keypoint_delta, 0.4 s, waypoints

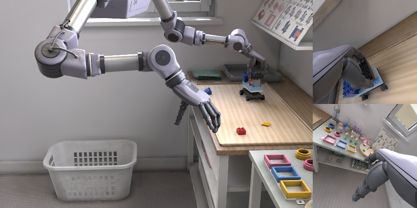R 115 477 1154, 0 100 0, 95 0 -31, 96, tips 15 -12 123, 26 105 124, 5 106 125, -16 106 122, -40 102 103. L 508 589 2063, 1 100 -1, -99 1 -17, 57, tips 14 -9 125, 24 -81 125, 5 -81 125, -12 -42 56, -28 -39 51. Base. Camera 732, 0 34 94, 100 1 0

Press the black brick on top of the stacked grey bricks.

R500500500t500500500 L500507500515501502485501497t506456488i498524495m500522494r500499500l500499499
